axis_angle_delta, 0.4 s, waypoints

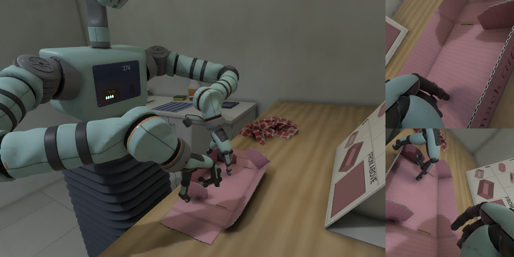R 517 -157 80, 3 7 -100, 45 89 7, 43, tips 13 2 100, 13 78 100, 6 37 63. L 446 52 24, -25 9 -97, -92 28 26, 54, tips 13 6 103, 13 -83 105, 5 -37 63. Base. Camera 746 -498 376, -54 77 -34, 83 55 -8

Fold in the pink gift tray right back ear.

right position: 5.7 -2.3 -2.3; rotation: -0.13 -0.13 -0.98 2.7; gripper: 4.3; thumb: 0.0 0.0 0.0; index: 0.0 0.0 0.1; middle: 0.0 0.0 0.0
left position: -0.3 0.2 -0.8; rotation: 0.34 0.94 -0.06 1.8; gripper: 3.9; thumb: -0.1 -0.1 0.1; index: 0.2 0.9 0.2; middle: 0.0 0.1 -0.1
base: 0.0 0.0 0.0
